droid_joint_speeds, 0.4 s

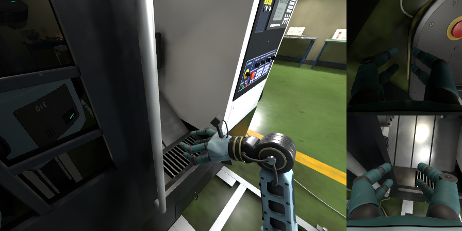R joints 17 6 -7 137 -135 93 -104, 457 -56 984, 54 71 -46, 79 -61 -1, 48, tips 19 -32 131, 19 32 131, -19 32 131, -19 -32 131. L joints -11 13 -45 34 3 -17 134, 85 236 294, 0 0 -100, 0 -100 0, 22, tips 18 19 131, 19 -19 131, -19 -19 131, -19 19 131. Torso joints 594. Base. Head 0 34. Camera 140 0 1313, 82 0 -57, 0 -100 0

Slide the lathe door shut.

[-0.58, -0.13, 0.10, 0.11, 0.53, -0.44, -0.63, 0.65, 0.000, 0.004, 0.002, 0.000, -0.005, 0.001, 0.000, -0.005, 0.001, 0.000, 0.004, 0.001, 0.00, 0.00, 0.00, -0.01, 0.00, 0.00, 0.00, 0.80, 0.000, 0.000, 0.000, 0.000, 0.000, 0.000, 0.000, 0.000, 0.000, 0.000, 0.000, 0.000, 0.000, 0.000, 0.000, 0.000, 0.00, 0.00]
